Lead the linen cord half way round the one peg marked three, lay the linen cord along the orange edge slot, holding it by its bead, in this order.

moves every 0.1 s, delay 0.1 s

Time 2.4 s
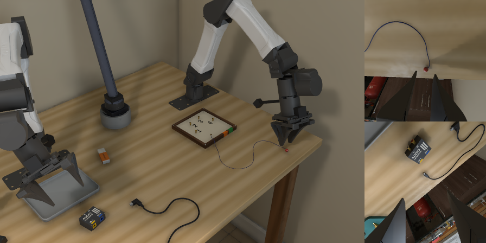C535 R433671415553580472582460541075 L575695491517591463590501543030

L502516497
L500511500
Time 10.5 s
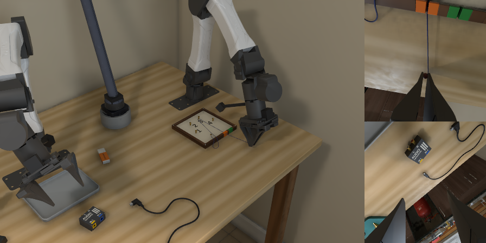C535 R433671415553580472582460541075 L551697493521592468578504562008

L531499461498501498500
L530500463498501498500
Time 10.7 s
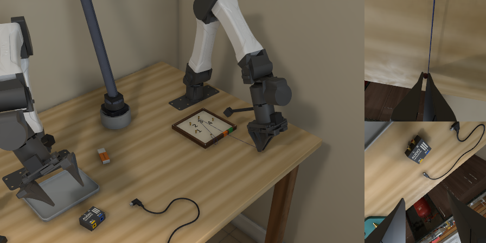C535 R433671415553580472582460541075 L557697486522592467578503562008

L527500468498500498500
L524501473
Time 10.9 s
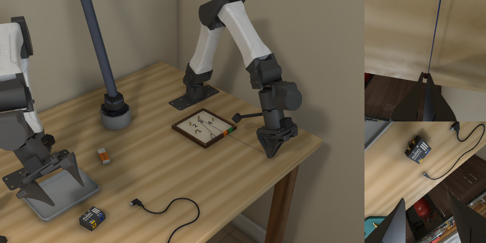C535 R433671415553580472582460541075 L561697480524591465579503562008

L521501476499500499500
L519501481
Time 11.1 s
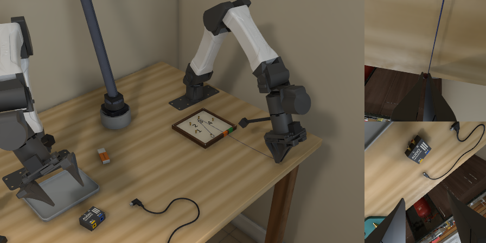C535 R433671415553580472582460541075 L567697473525590464578503562008

L516500486
L511501497
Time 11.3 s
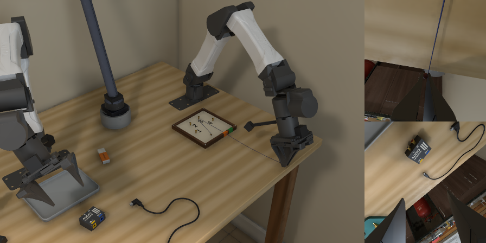C535 R433671415553580472582460541075 L571696470525590464578503562008

L506501506
L501501514500501499500
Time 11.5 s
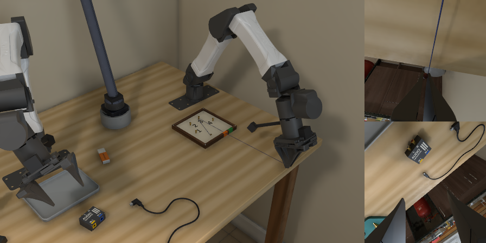C535 R433671415553580472582460541075 L572697470525590464578503562008

L497500518500501499500
L494499519
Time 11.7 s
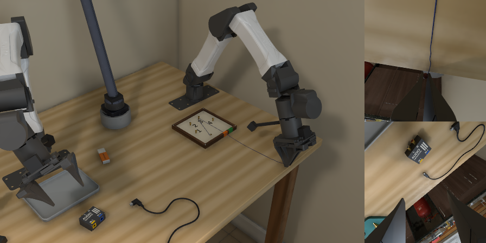C535 R433671415553580472582460541075 L572698473525590465579502562008

L495500515499500499500
L496504511
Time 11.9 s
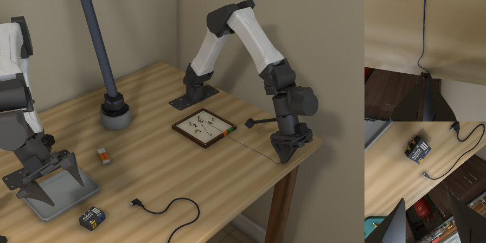C535 R433671415553580472582460541075 L571698477525590465579502562008

L497507507
L499506504
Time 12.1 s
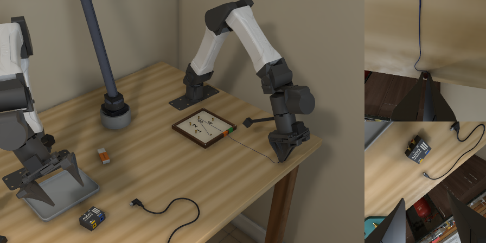C535 R433671415553580472582460541075 L570699478526590465579502562008

hold
hold
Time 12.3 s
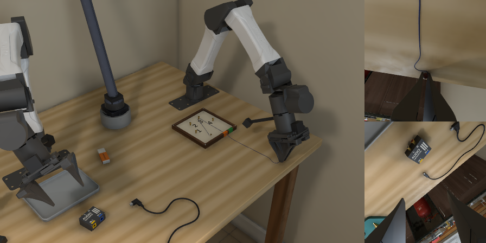C535 R433671415553580472582460541075 L570699478526589464579502562008

L499505504501500501519
hold
